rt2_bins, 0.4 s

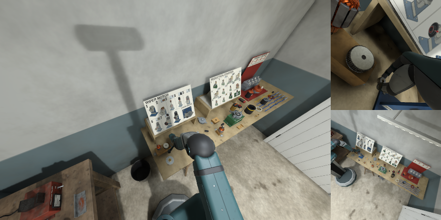R 232 573 40, 17 -1 -98, 8 100 0, 6, tips 15 31 124, 15 60 126, 7 44 64. Base. Head 62 50. Camera -24 241 961, 30 57 -77, 88 -47 0

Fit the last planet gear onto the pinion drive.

0 128 125 129 128 128 128 255 128 128 128 128 128 128 128 129 128 128 128 128 128 128
